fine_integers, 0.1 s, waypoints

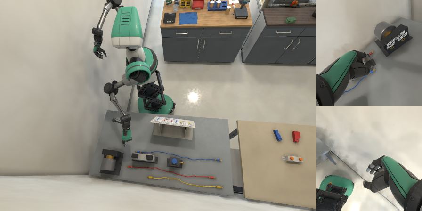R 292 -100 413, -25 13 -96, 95 -15 -27, 29, tips 15 25 124, 21 69 126, 4 69 125, -12 70 122, -28 72 109. L 241 606 161, 0 4 -100, -39 -92 -4, 0, tips 32 -78 94, 28 -106 124, 5 -40 64, -10 -37 58, -22 -38 55. Base. Camera -81 954 1355, 1 -43 -90, -97 22 -11
29223,-10026,41260,-21899,-18566,1495,2920,1491,2484,12433,2095,6892,12553,403,6917,12528,-1243,6978,12169,-2767,7176,10929,24117,60645,16143,-30412,6222,63,0,3247,-7759,9424,2822,-10554,12427,535,-4040,6368,-974,-3730,5841,-2224,-3785,5482,0,0,0

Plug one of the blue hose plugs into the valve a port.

29227,-10019,41254,-21886,-18736,1505,2826,1506,2497,12448,2093,6862,12558,408,6858,12536,-1247,7060,12175,-2761,7166,10928,19567,62637,10595,-29977,5781,466,0,3315,-7805,9496,2884,-10969,12195,533,-4042,6359,-977,-3738,5916,-2201,-3696,5540,-6,22,-2
